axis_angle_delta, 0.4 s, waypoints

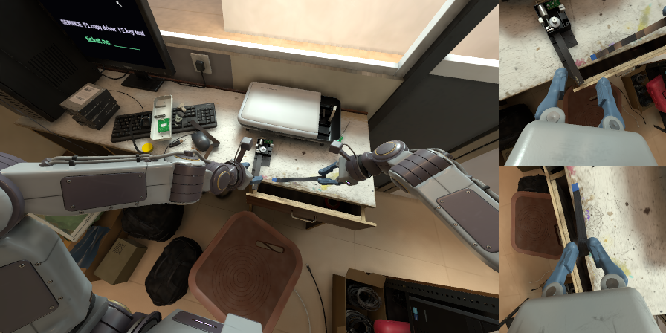R 479 -156 855, 0 52 -85, 100 -1 0, 14. L 430 61 873, 52 -36 -78, -57 -82 0, 44. Base. Camera 222 15 1326, 45 11 -89, 24 -97 0

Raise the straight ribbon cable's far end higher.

right position: -0.7 5.4 8.5; rotation: -0.75 0.15 -0.65 23.1; gripper: 0.0
left position: 0.3 -4.2 -1.3; rotation: -0.69 -0.61 -0.40 0.1
base: 0.0 0.0 0.0
